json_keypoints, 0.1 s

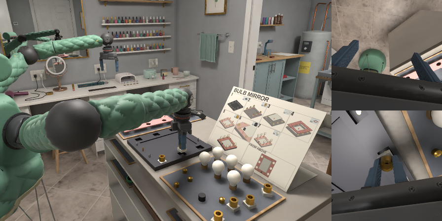R 302 -788 63, 0 0 -100, -84 -54 0, 23. L 885 -82 248, 0 0 -100, 0 -100 0, 110. Base. Camera -561 -1033 552, 88 32 -35, 34 -94 -2
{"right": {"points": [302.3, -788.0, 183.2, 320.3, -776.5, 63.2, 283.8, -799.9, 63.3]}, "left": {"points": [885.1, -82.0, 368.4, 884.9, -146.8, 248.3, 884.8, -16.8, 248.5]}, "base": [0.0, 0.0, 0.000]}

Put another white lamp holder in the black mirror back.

{"right": {"points": [302.3, -787.8, 180.0, 317.1, -777.7, 60.1, 287.8, -796.6, 60.0]}, "left": {"points": [884.1, -82.2, 369.2, 883.9, -147.0, 249.1, 883.8, -17.0, 249.3]}, "base": [0.1, 0.0, 0.000]}
